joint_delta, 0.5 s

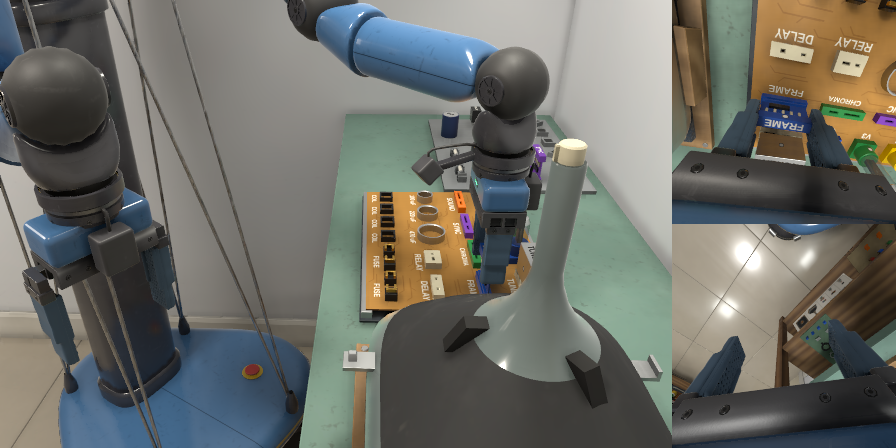R joints 17 -9 121 0 -113 -9, 358 -301 861, 0 0 -100, 14 99 0, 94. L joints -17 34 55 0 -89 47, 609 56 816, 1 0 -100, -50 87 0, 53. Torso joints 697. Base. Camera 782 -547 1221, -48 72 -51, 84 55 -2

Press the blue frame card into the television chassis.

R500499500500501500500 L500503496501497500515 B500500500
